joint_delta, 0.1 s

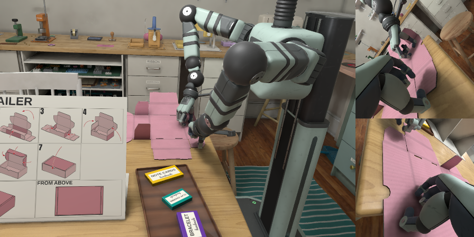R joints 111 35 17 134 -11 28 -81, 330 -109 739, -8 7 -99, 65 76 1, 15, tips 14 21 89, 14 59 90, 5 37 62, -8 34 55. L joints 107 40 21 129 -17 2 -114, 317 70 759, 2 -26 -96, -12 96 -26, 15, tips 14 -20 91, 14 -59 91, 5 -36 63, -8 -34 56. Torso joints 657. Base. Camera 513 985 1271, -12 -90 -41, -99 10 6

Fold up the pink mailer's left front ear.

R484496502486497498496502t501499502i500500502m500500499r500500500 L502499501498501497504500t500501500i500500500m500500500r500501500 T499 B500500500
